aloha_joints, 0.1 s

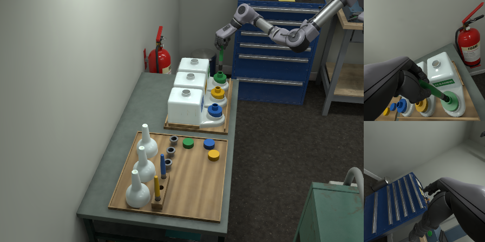R joints -47 32 135 137 30 -135, 309 -300 235, 56 -32 -77, 83 26 49, 96, tips 15 -12 123, 26 105 124, 5 106 125, -16 106 122, -40 102 103. L joints 6 43 89 6 -82 70, 453 628 282, 1 3 -100, -34 -94 -3, 11, tips 15 -32 124, 21 -59 126, 5 -56 125, -12 -43 56, -28 -41 51. Torso joints 695. Base. Camera -978 1713 1234, 67 -39 -63, -51 -86 -1
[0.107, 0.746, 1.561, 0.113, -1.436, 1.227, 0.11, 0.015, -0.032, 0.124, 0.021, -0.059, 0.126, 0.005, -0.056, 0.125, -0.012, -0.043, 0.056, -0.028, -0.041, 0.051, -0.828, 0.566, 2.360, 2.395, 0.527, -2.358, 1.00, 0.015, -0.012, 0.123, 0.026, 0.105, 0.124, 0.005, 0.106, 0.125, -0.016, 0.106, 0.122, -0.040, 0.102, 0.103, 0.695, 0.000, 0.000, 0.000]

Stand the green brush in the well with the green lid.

[0.105, 0.737, 1.551, 0.104, -1.424, 1.227, 0.00, 0.017, -0.047, 0.119, 0.021, -0.049, 0.123, 0.005, -0.051, 0.123, -0.012, -0.043, 0.056, -0.028, -0.041, 0.051, -0.828, 0.566, 2.360, 2.395, 0.527, -2.358, 1.00, 0.015, -0.012, 0.123, 0.026, 0.105, 0.124, 0.005, 0.106, 0.125, -0.016, 0.106, 0.122, -0.040, 0.102, 0.103, 0.695, 0.000, 0.000, 0.000]
